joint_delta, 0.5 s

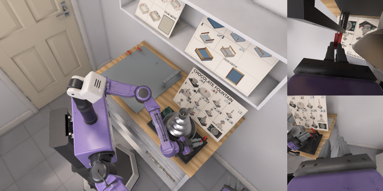R joints 111 65 64 65 135 66 -88, 660 -404 255, 55 65 -53, 76 -65 0, 31. L joints 86 -15 69 67 -13 99 -102, 613 -150 138, 96 8 -25, -8 100 0, 12. Torso joints 777. Base. Camera 199 -490 1325, 12 52 -85, 98 -22 0

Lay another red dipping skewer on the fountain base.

L494499497495499496505512 B500500500
